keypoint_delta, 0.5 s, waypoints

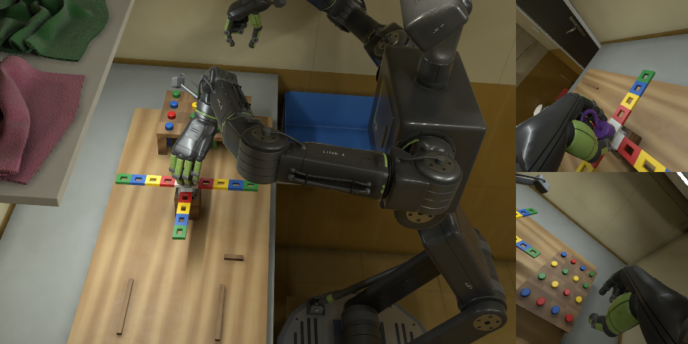R 10 883 1458, 0 100 0, -100 0 3, 21, tips 15 21 125, 15 72 125, 6 43 74, -10 40 66, -21 39 59. L -105 1022 1105, -1 100 -1, 52 1 86, 24, tips 16 -31 123, 21 -69 125, 4 -70 124, -13 -69 122, -28 -71 109. Base. Camera 1161, 4 67 74, 100 -6 0

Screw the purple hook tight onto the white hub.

R500500499500500501500500501t500500499i500500500m500500501r500499500l500500500 L504502500507500465493500535t501479493i500515496m501509498r500504500l500504500 B500500500
